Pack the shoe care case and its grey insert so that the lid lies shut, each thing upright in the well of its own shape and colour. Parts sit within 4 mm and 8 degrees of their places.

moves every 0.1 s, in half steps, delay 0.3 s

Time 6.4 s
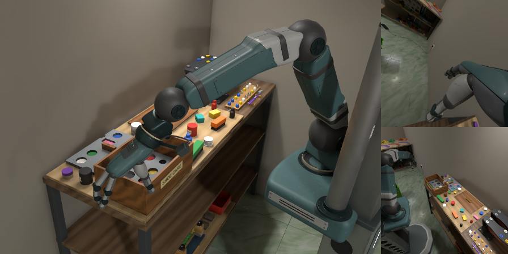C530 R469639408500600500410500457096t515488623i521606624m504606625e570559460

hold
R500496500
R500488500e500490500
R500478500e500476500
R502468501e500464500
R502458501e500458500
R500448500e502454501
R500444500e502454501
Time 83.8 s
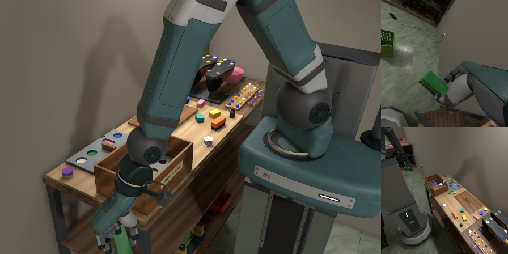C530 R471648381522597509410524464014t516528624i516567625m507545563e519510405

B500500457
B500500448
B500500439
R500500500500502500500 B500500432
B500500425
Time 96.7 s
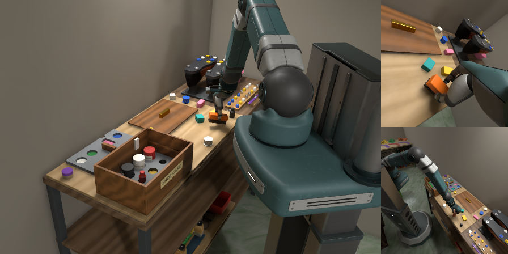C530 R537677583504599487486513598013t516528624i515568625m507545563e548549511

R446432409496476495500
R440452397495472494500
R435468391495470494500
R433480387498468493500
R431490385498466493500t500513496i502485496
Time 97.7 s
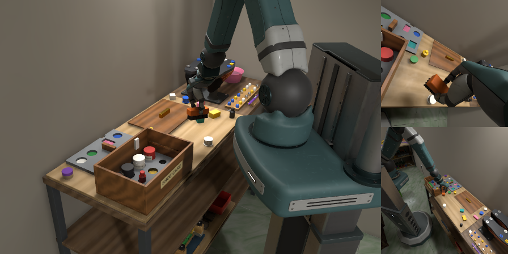C530 R511648536519598490446519582013t516528624i515568625m507545563e537514482

R435516391498458493500
R442530404499462494500
R453548419500468497500
R465566444500478497500
R480576470
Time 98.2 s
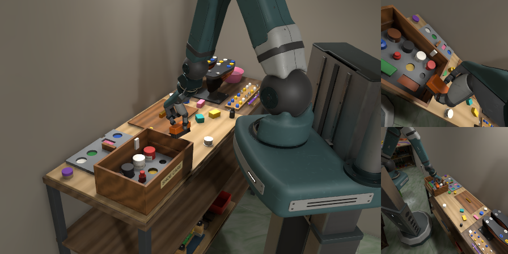C530 R496650508528596497421524557013t516528624i515568625m507545563e528510471

R491576488
R495574496
R497562498
R498546499
R498528499
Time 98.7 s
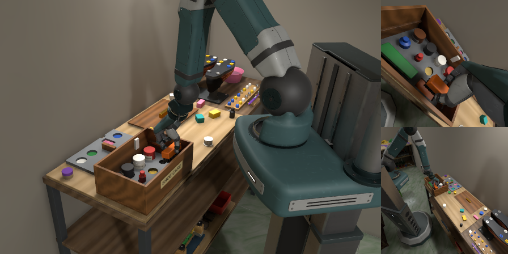C530 R491668499529596500415526546013t516528624i515568625m507545563e514521476

hold
hold
R501498498500500500500
hold
R500500500
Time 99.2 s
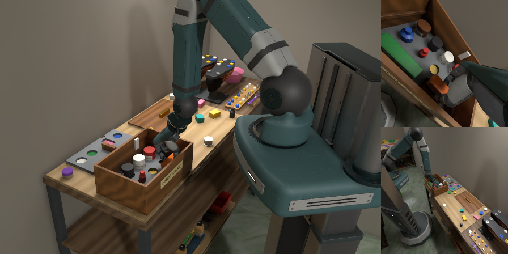C530 R490676499529596500415525546013t516528624i515568625m507545563e508531482

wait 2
Rt499513497i503485496
hold
R503498500
R506500499
R503504500
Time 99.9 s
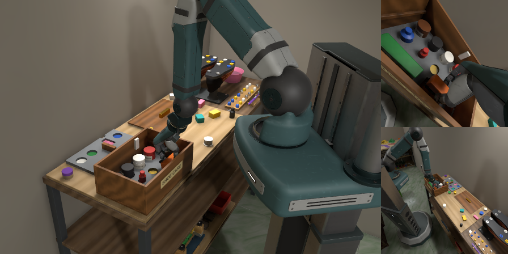C530 R490676499529596500415526546013t516528624i515568625m507545563e508531482

R503508500t502514496
R500508500
R500508500
R500510500
R500512500
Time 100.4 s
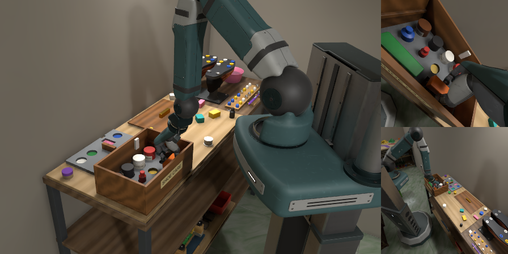C530 R491677498529596501415526546014t514527624i516567625m507545563e508531482

R500512500
R500508500
R500504500
hold
hold
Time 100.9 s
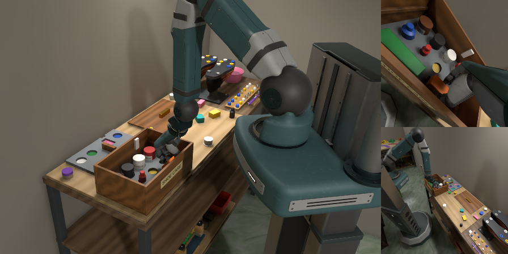C530 R491680498529596500415526546014t516527624i516567625m507545563e506534483

Rt500507498i501493498
R500498500t499500500i500499500
R500496500t500498500i500502500
R500492500t500497500i500503500
R499478502500502500500
R499458504
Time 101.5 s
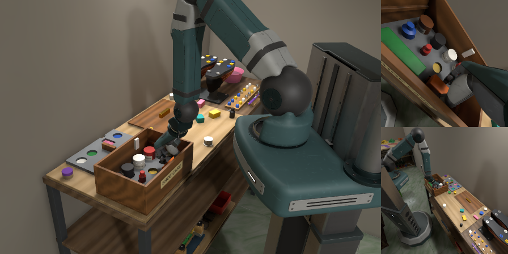C530 R491680498529596500415526546015t516527624i516568625m507545563e506534484

R496436512500506503500i500499500
R493424522499510504500t500499500i499500500m500499505
R487424540500518507500t499498500i499501500m500498507
R478430559500526513500m500499509
R470444580501534516500
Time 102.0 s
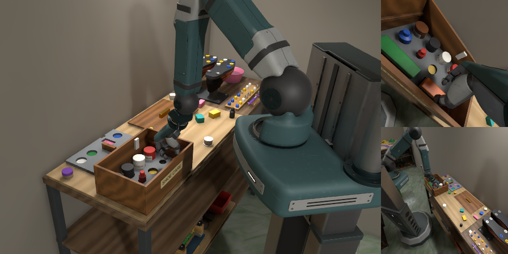C530 R490672500528596500416525548019t516524624i516570625m507545563e511527480

R466460595500540520500m499501505
R462478607500544523500
R462492614501544526500
R459506617502544527500m500500501
R460518615503542530500
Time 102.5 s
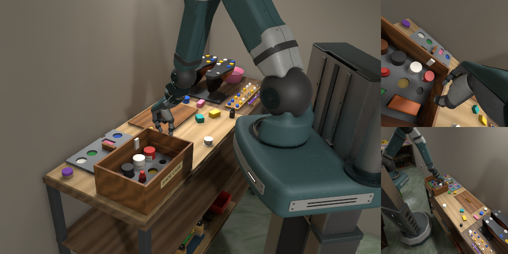C530 R484656516516599494428516568020t515522624i515571625m507543572e520518477

R465534606502538527500
R467548593502532524500
R477560568502522517500
R486562542503514512500
R496552519
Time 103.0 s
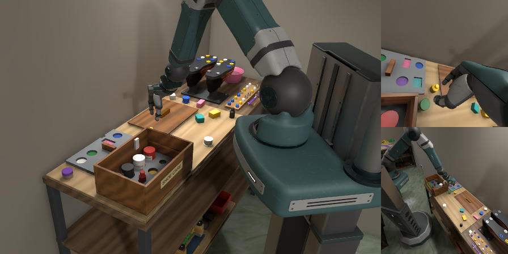C530 R472658545490599493457502590021t515522624i515572625m506543574e518529488

R500538507
R502520501
hold
hold
hold
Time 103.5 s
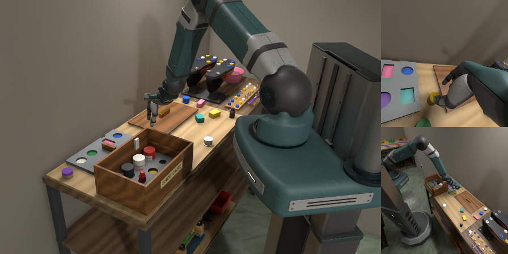C530 R468671555480598495468498595021t515522624i515572625m506543574e514543497

hold
R500516500t500495500i500505500
R501532498
R501542498
R503542500
R503538500500502500500
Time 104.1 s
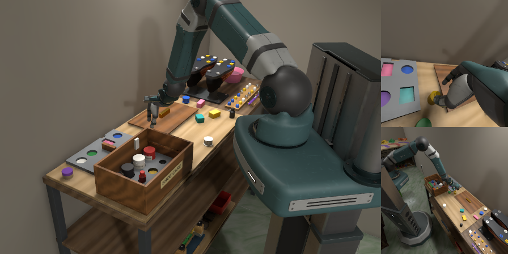C530 R468673555480598496468497595022t515521624i515573625m506543574e514545497

R503530500
R500516500
hold
hold
hold
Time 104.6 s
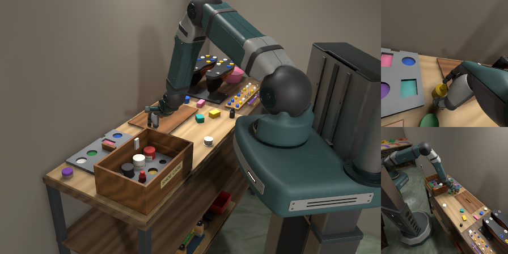C530 R468683555480598495468498595028t515517624i515577625m506543574e512553500

R500498500500500500500
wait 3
Rt500505500i500495500
hold
hold
Rt500504500i500496500
Ri500496500
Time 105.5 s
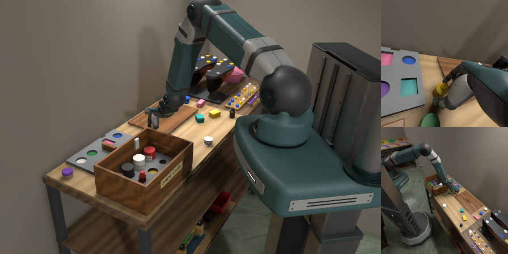C530 R468684555480598496469498595025t515519624i515575625m506543574e512553500

Rt500503500i500496500
Rt500503500i500496500
Rt500503500i500496500
Rt500501500i500498500
Rt500506499i501493498m500500498
Rt501512497i502487496m500500497
Rt501515496i502486496m500500497
R500490500t501516496i501486496m500500497
R501470498m500500497
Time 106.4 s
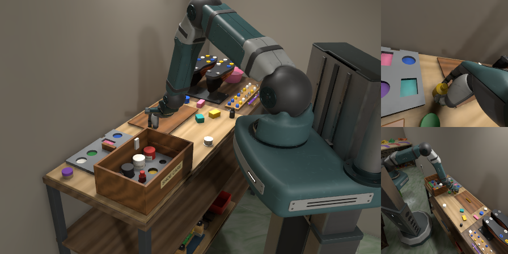C530 R468683555480598496469498595016t515525624i515568625m506543574e512553500

R500440493m500500497
R502412484m500500497
R503396470500498500500
R505394451498496499500m500500497
R507408428497494498500
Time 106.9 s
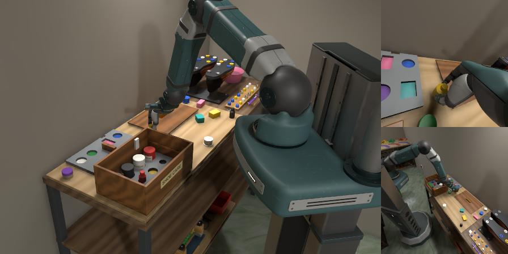C530 R468677555479598496469498595014t515526624i515566625m506544569e513548499

R509426404497490498500m500500497
R510452390497488498500
R510476380496488499500
R510498377496486499500m500501499
R509514382496486499500
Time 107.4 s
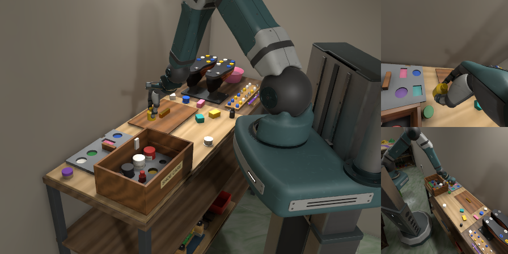C530 R470653540480598494464499593014t515526624i515566625m506544565e519525484

R508530390497486498500
R505548404497486498500
R503564422497488498500
R502574441498490499500
R503578460498494499500
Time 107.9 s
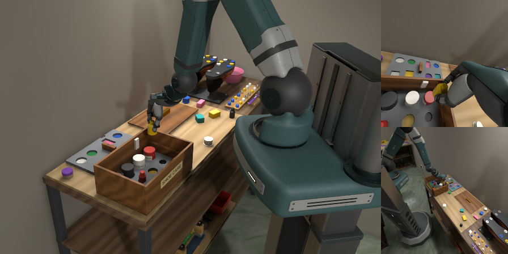C530 R474653510482598489453501588015t515526624i515566625m506544563e517517474

R501574476500496500500
R500562487500498500500
R499544494
R500526497
hold
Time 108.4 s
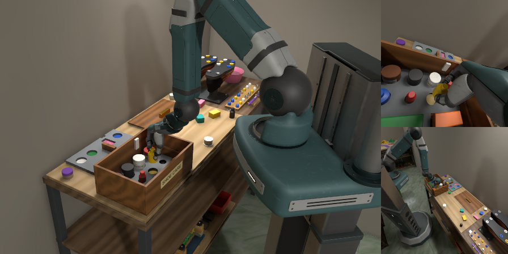C530 R475671497484598487447503584015t515526624i515566625m506544563e504531479

R501502498
hold
hold
R500500500
hold
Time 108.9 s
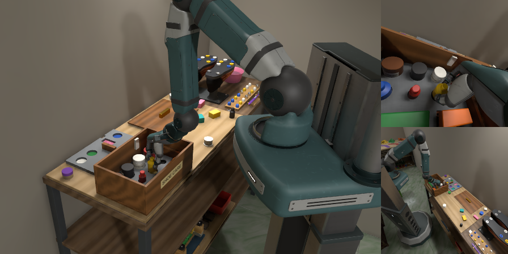C530 R475678496484598487446503584015t515526624i515566625m506544563e501538482

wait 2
R498502499
R498504499500498500500
R500504500
R500504500
R500502500500500500500
R500504500
R500508500
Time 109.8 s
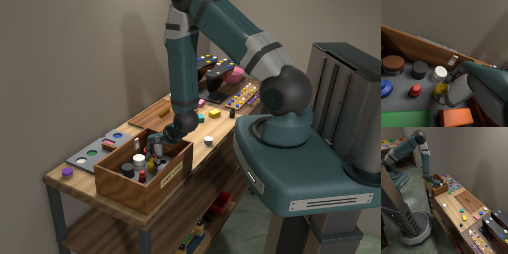C530 R475678496484598487446503584015t515526624i515566625m506544563e501539482

R500512500
R500512500
R500508500
R500504500
hold
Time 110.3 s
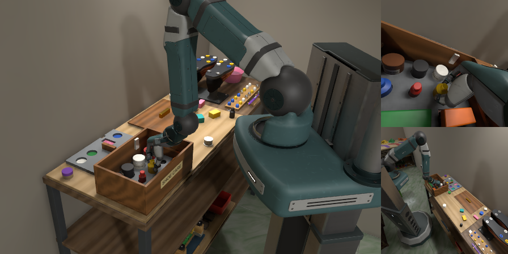C530 R475681495484598487446503584015t515526624i515566625m506544563e500541482

hold
hold
Rt500508499i501493499
R500498500t500499500i500499500
R500496500t500498500i500502500
R500492500t500497500i500503500
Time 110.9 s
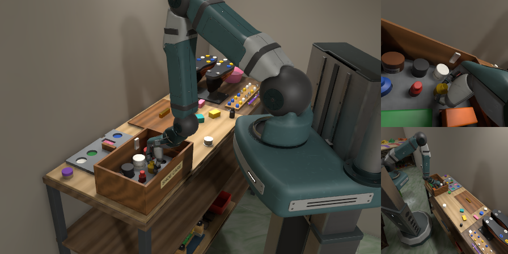C530 R475681495484598487446503584015t515526624i515566625m506544563e499542483

R501474498
R502452501
R505432506500502500500t500499500m500500502
R512424517500504500500i500501500m500499506
R526424535501510498500t500499500i500502500m500498507
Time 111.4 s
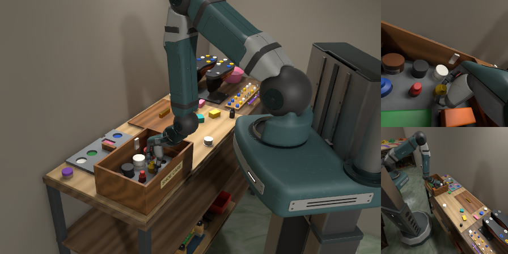C530 R475679495484598487446503584019t515523624i515570625m506544563e500539482

R539434555501514498500m500499507
R553448573502518497500m500500502
R563464585504522495500m500500502
R571476596504522495500m500500502
R574486601504524495500
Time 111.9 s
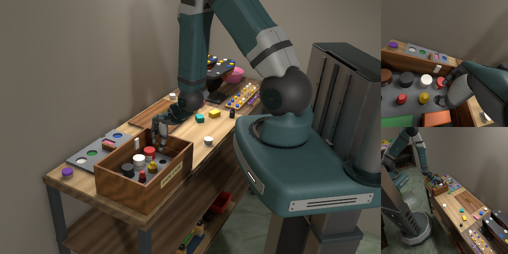C530 R480661502484598489451502587020t515522624i515572625m506543570e513522477

R578492609504524495500t500499500
R581498611504522495500m500501502
R584500614505520494500
R586502612505520494500
R586502612505518494500
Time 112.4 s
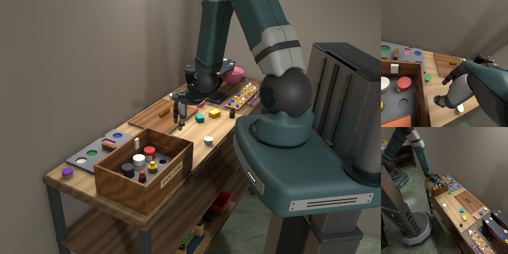C530 R497655527486599494470501595021t515522624i515572625m506543573e528518483

R584500611502516494500
R583500613502514494500
R583500613503514492500
R586502612505512494500
R584502611503510492500
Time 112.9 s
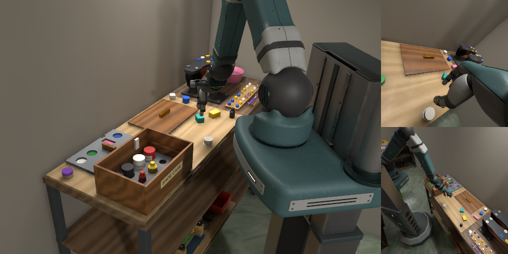C530 R516655553490599499485500599022t515521624i515572625m506543574e540523493

R582508610502510494500
R581516609502508494500
R576530602502506494500
R569544592504504495500
R551558569504504495500
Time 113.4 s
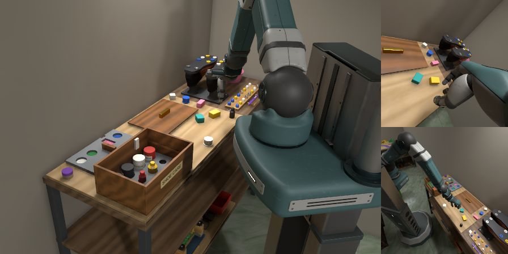C530 R538655585495600501497499600022t515521624i515572625m506543574e550533503

R535564546
R518556523
R506540509
R502522501
hold
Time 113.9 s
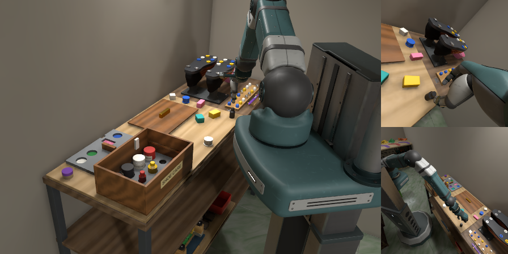C530 R553667605500600502501498600022t515521624i515572625m506543574e557552513

hold
hold
hold
R500514500t501502500i501498500
R500530500t501507499i501494499m500500498
R500536497t500502500i500498500m499500500
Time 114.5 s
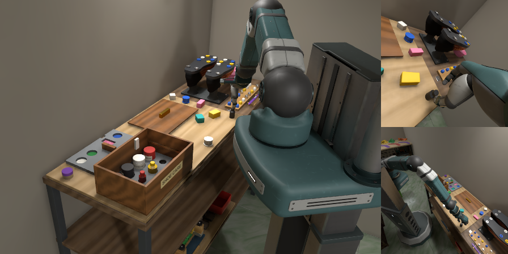C530 R554672607500600503501497600022t515521624i515572625m506543574e557557515

R498528499t500507499i500493499m500500498
R500514500t500501500i500500501m500500501
Rt501507499i501493499m500500499
Rt500501500i500499500m500500501
Rt500497501i500502500m500500501
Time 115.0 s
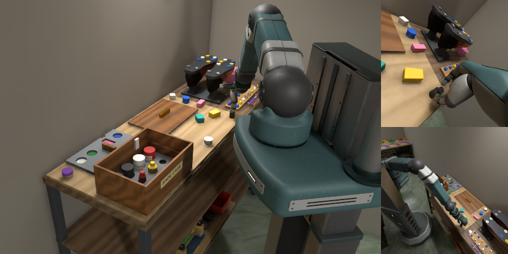C530 R554679606500600502501498600016t515525624i515569625m506543573e557562516

Ri499504501
hold
hold
Rt500506500i500495500
hold
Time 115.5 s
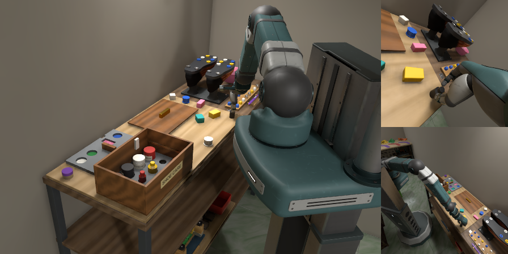C530 R554679606500600503501497600014t515526624i516568625m506543574e557563516

Rt500506500i500494500
Rt500505500i500494500
Rt500504500i501494500
Rt500504500i501494500
Rt500503499i501496499
Rt500509497i501491497m500500498
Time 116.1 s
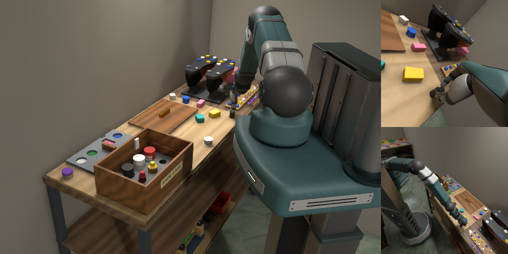C530 R554679606500600503501497600006t515531625i515562626m506543574e557563516

Rt501514495i502486494m500500497
Rt501516494i502485494
R498488499t502516494i503484494m500500497
R500468497t502516495m500500497
R493440490i502485495m500500497
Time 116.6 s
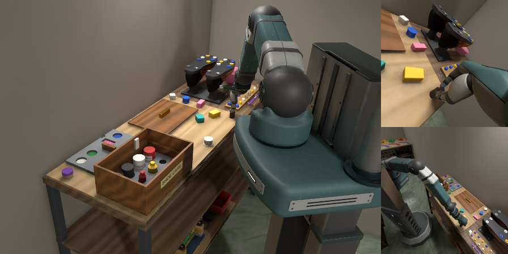C530 R554679606500600503501497600003t515533624i516559626m506543573e557563516

R484414478500498500500m500500497
R469402459500494500500
R455406441498492499500i503484494m500500497
R442420424498490499500
R433438412498488499500
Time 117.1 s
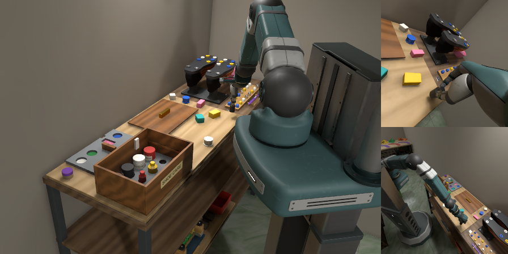C530 R553668604500600503501497600002t515534624i516559626m506544568e556552513

R427456405498486499500m500500497
R423468399497484500500
R421478398497484500500
R420484397499482502500m500501499
R418490396500480500500
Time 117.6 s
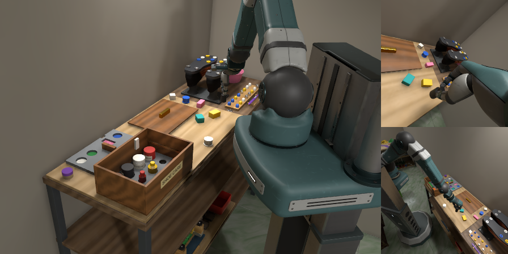C530 R539649584500600503491497600002t515534624i516559626m507544565e550529500

R418496396500478500500
R418500396497478500500
R418502396497476500500
R418500396499474502500
R418500393500472500500
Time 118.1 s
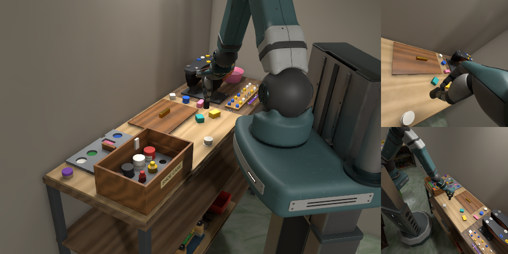C530 R519645558499600503474497597003t515534624i516559626m507545563e542517487

R417502395499472502500
R417504395499470502500
R418516396497470500500t503516495
R421532398497470500500
R434558418499474502500
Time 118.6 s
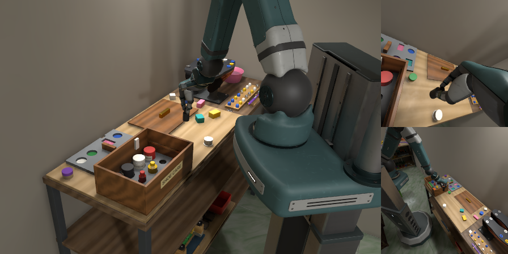C530 R500645531499600503453497588003t515534624i516559626m507545563e533512477

R457586447499484502500
R476598475499492502500
R490590490
R496570495
R500548497
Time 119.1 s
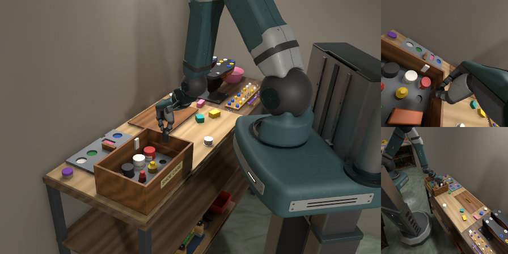C530 R484657510499600502434497575003t516534624i516559626m507545563e518518476

R500528500
hold
R500502500
hold
hold
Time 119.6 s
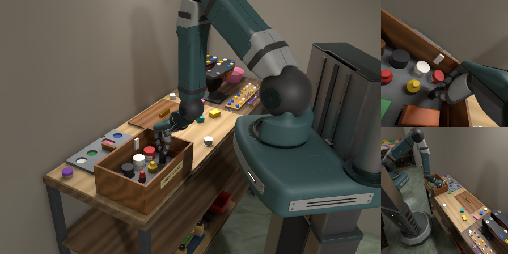C530 R483673509498600502433497574003t516534624i516559626m507545563e509533485

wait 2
R501502498503498500500
R502504497
R501504498
R500504500
R500506500
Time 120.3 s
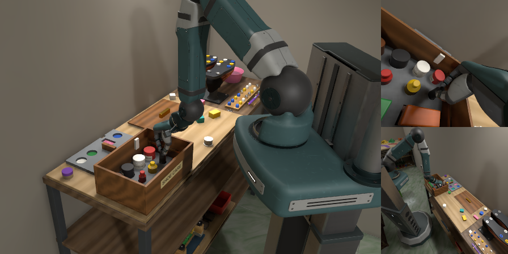C530 R483673509498600503433497574003t516534624i516559626m507545563e509534485

R500508500
R500510500
R500510500
R500510500
hold
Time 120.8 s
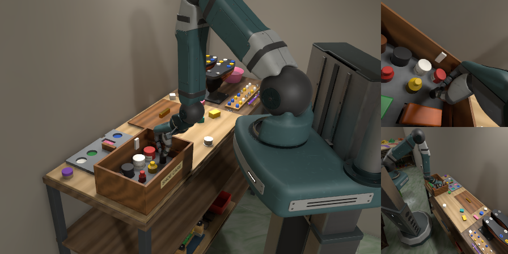C530 R483675508498600503432496574003t516534624i516559626m507545563e508535486

hold
hold
Rt502510497i501490497
R500498500t500502499i500498499
R498496499t500498500i500502500
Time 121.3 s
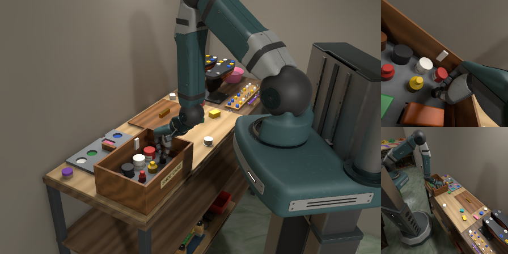C530 R483677509498600503433496574003t516534624i516559626m507545563e507537487

R498492499t500496500i500503500
R497474500500498500500t500494500i500507500m500500501
R495454504t500482500i500518500m500499505
R484434505501496498500t499486500i499515500m500499504
R468424509501492498500m500498508
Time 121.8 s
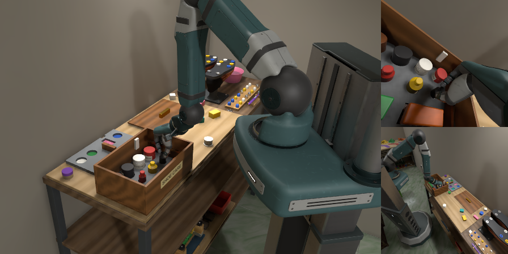C530 R483676508498600503432496574007t516531624i516562626m507545563e507536487

R444426518502488497500m500500506
R421438525504484495500m500500506
R400458533504480495500
R385476536505478496500
R377496540506478495500
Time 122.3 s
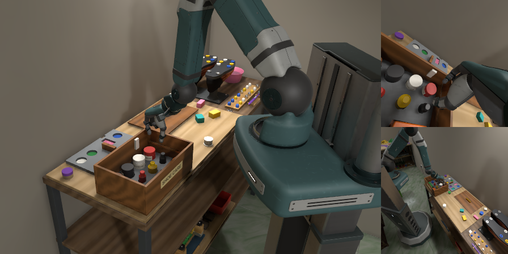C530 R474658511499600505427496569029t515516624i515577626m507543571e513522477

R375514539506478495500m500500501
R386542534505482496500
R406562529504486498500
R436574519504490498500
R463574509503494500500
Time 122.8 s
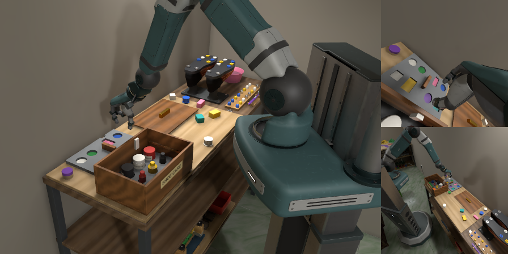C530 R444656522503600509415498553030t515516624i515578626m507543574e506527475

R483562502
R494542501
R500522500
R501508498
hold
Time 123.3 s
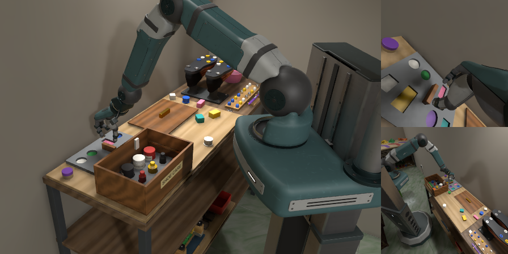C530 R432673525504599511412498548030t515516624i515578626m507543574e495545480

hold
hold
Rt500489500i500512500
Rt500487500i500513500
hold
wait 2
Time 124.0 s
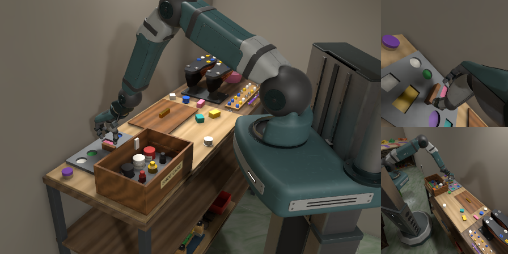C530 R432675525504599512412498548030t515516624i515578626m507543574e494548481

hold
R500510500
R500526500
R500538500
R500536500
